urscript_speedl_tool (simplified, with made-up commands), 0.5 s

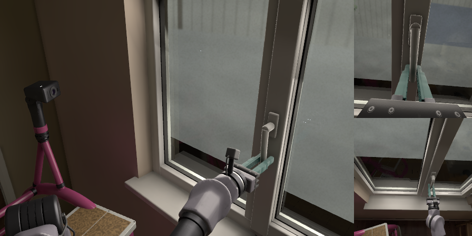R 240 430 669, 71 0 70, 70 -1 -71, 17. Camera 1755, 0 41 91, 100 1 0

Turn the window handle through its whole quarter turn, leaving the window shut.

speedl(in_tool([0.008, 0.056, -0.001, 0.01, -0.01, -0.61]), a=5)
rq_move(254)
